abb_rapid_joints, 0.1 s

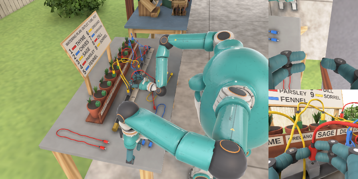R joints 91 35 -121 102 3 -109 -132, 568 -211 81, 91 -41 -3, -41 -91 6, 7, tips 0 -14 129, 12 11 132, -12 10 132. L joints 114 106 -98 114 -73 86 119, 371 419 222, 0 0 -100, 0 100 0, 26, tips 0 22 130, 12 -21 131, -12 -21 130. Torso joints 471. Base. Camera 198 842 933, 25 -72 -65, -96 -25 -8
T_ROB_R: MoveAbsJ [90.5,35.3,-120.7,102.4,3.4,-109.3,-131.9], vmax, fine, tool0;
T_ROB_R: g_MoveTo 6.9;
T_ROB_R: Set_thumb [0.0,-13.7,128.5];
T_ROB_R: Set_index [11.5,10.5,132.0];
T_ROB_R: Set_middle [-11.5,10.2,131.5];
T_ROB_L: MoveAbsJ [113.7,105.5,-98.1,113.8,-72.8,86.0,118.9], vmax, fine, tool0;
T_ROB_L: g_MoveTo 26.3;
T_ROB_L: Set_thumb [0.0,22.1,129.6];
T_ROB_L: Set_index [11.5,-21.3,130.6];
T_ROB_L: Set_middle [-11.5,-21.2,130.4];
Set_torso [471.4];
Set_base [0.0,0.0,0.0];

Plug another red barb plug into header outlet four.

T_ROB_R: MoveAbsJ [90.0,34.9,-120.9,101.6,3.4,-108.7,-132.0], vmax, fine, tool0;
T_ROB_R: g_MoveTo 0.0;
T_ROB_R: Set_thumb [0.0,3.4,117.3];
T_ROB_R: Set_index [11.5,-6.1,121.3];
T_ROB_R: Set_middle [-11.5,-6.6,121.0];
T_ROB_L: g_MoveTo 26.5;
T_ROB_L: Set_index [11.5,-21.4,131.0];
T_ROB_L: Set_middle [-11.5,-21.7,130.6];
Set_base [0.0,-0.2,0.0];
